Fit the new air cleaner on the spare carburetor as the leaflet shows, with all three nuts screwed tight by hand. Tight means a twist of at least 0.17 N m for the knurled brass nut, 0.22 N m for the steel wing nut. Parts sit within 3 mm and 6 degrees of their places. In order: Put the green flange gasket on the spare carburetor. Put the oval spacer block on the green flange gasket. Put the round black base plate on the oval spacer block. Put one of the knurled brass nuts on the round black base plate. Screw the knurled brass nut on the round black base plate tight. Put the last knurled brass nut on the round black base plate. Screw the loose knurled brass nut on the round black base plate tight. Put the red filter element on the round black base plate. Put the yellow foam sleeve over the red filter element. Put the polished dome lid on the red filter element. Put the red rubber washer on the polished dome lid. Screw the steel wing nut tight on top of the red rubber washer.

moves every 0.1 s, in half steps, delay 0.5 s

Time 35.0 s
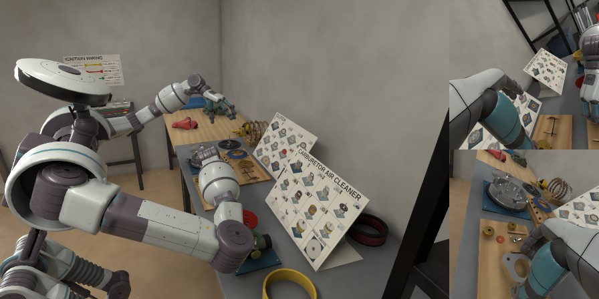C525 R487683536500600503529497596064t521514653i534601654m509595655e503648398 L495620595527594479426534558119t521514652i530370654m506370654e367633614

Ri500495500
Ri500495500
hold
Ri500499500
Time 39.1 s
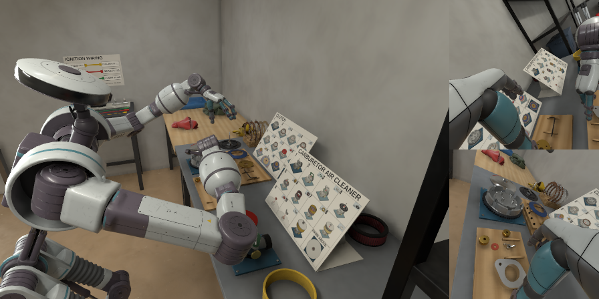C525 R487673535500600502533499594080t522490653i522627653m508554593e505642400 L496620595527594479426534558119t521514652i530370654m506370654e367633614

R498508501499532498500t500509500i500498498
R497508502499532498500t500510500
R498508501499530498500t500505500i500496499
R498506501499522498500t500504500
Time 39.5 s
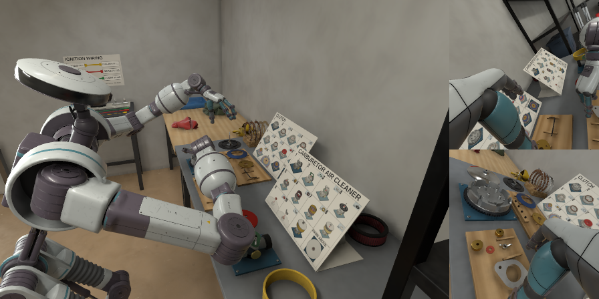C525 R487674536500600502555499584068t522497654i522615657m508554593e503646404 L496620595527594479426534558119t521514652i530370654m506370654e367632614

Rt499503500i499496500
R500500500500502500500t499504500i499496500
Rt500503500i500496500
hold
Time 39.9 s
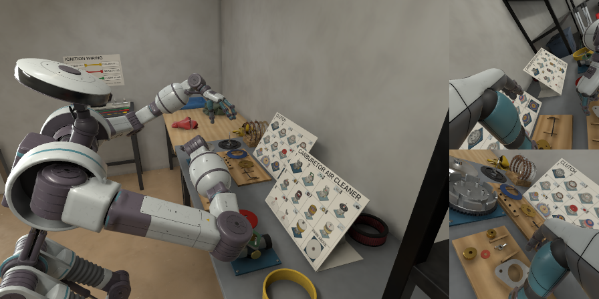C525 R487676536500600501573499568056t522506653i522612655m508554593e502648410 L496620595527594479426534558119t521514652i530370654m506370654e367632614

Rt500499500i500501500
R500510500t500501500i500499500
R501526497t500507500i500493500m500500498
R502536496t500513499i501486499m500499496
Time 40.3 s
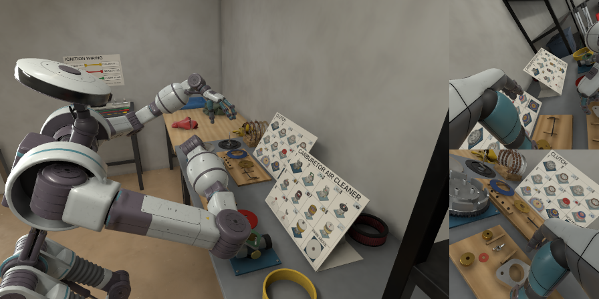C525 R486676536500600501578499563050t521510653i521607655m508554593e502649411 L496620595527594479426534558119t521514652i530370654m506370654e367632614

R501536497t500501500i500499500m500500501
R500528500t500494500i500506500m500500502
R500522500t500492500e492516498
R500514500
